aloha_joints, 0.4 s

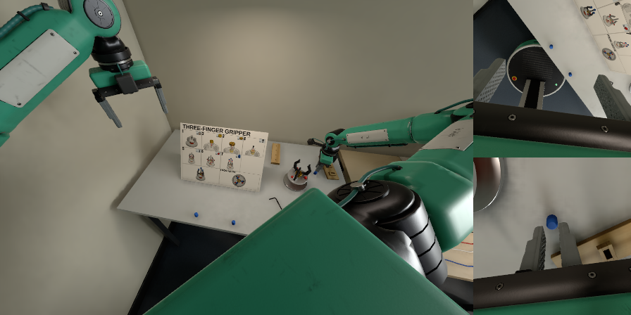R joints 42 100 -85 94 -84 46 -40, 313 -708 52, 1 0 -100, 53 -85 1, 17. L joints 95 5 -66 79 91 -115 75, 579 -51 469, 0 0 -100, 0 -100 0, 110. Torso joints 716. Base. Camera 121 -49 706, 56 -38 -73, -57 -82 0
[1.665, 0.096, -1.148, 1.377, 1.583, -2.012, 1.304, 1.00, 0.733, 1.741, -1.485, 1.638, -1.462, 0.806, -0.696, 0.16, 0.716, 0.000, 0.000, 0.000]

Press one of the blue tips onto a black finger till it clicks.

[1.665, 0.095, -1.148, 1.377, 1.583, -2.012, 1.304, 1.00, 0.729, 1.734, -1.489, 1.633, -1.462, 0.800, -0.695, 0.16, 0.716, 0.000, 0.000, 0.000]
